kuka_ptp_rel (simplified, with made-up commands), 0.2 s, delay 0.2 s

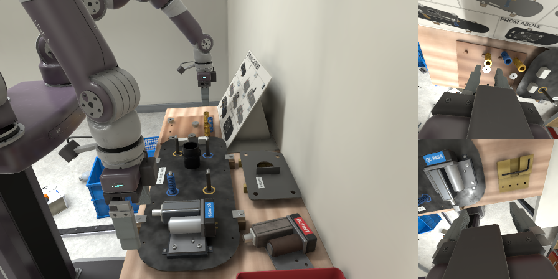R joints 24 24 16 114 -1 26 -24, 376 -332 147, 0 -1 -100, 1 -100 1, 94. L joints 22 46 17 78 0 39 -23, 494 368 88, 0 -1 -100, 0 -100 1, 34. Torso joints 762. Base. Camera 511 -697 497, -1 88 -48, 100 -2 -5

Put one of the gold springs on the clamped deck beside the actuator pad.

L: PTP_REL {A1 -0.01, A2 0.33, A3 0.10, A4 -0.17, A5 0.00, A6 -0.26, A7 0.01}
